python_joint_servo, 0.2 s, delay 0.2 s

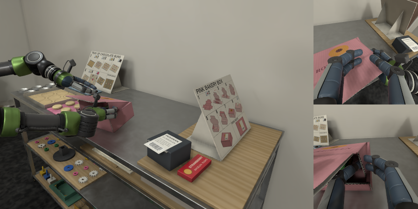R joints 0 -2 74 91 -60 -9, 596 -74 116, 92 35 -20, 36 -93 0, 0, tips 0 -11 144, 12 2 142, -12 5 142. L joints -22 -11 110 52 -51 54, 527 -30 209, 82 -29 -50, -34 -94 0, 16, tips 0 17 145, 12 -15 146, -12 -16 147. Torso joints 747. Base. Camera 190 -832 463, 62 70 -35, 76 -65 2
right.servo_j([-0.006, -0.042, 1.293, 1.584, -1.048, -0.156])
right.gripper.move(0.000)
right.move_thumb(0.000, -0.011, 0.144)
right.move_index(0.012, 0.002, 0.142)
right.move_middle(-0.012, 0.005, 0.142)
left.servo_j([-0.392, -0.189, 1.917, 0.902, -0.891, 0.934])
left.gripper.move(0.016)
left.move_thumb(0.000, 0.017, 0.145)
left.move_index(0.012, -0.015, 0.146)
left.move_middle(-0.012, -0.016, 0.147)
torso.move(0.747)
base.move(0.000, 0.000, 0.000)

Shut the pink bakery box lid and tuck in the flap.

right.servo_j([-0.006, -0.042, 1.291, 1.584, -1.049, -0.162])
right.move_thumb(0.000, 0.009, 0.134)
right.move_index(0.012, -0.020, 0.129)
right.move_middle(-0.012, 0.000, 0.141)
left.servo_j([-0.339, -0.046, 1.890, 0.781, -1.031, 1.243])
left.move_thumb(0.000, 0.017, 0.146)
left.move_index(0.012, -0.016, 0.147)
left.move_middle(-0.012, -0.016, 0.146)
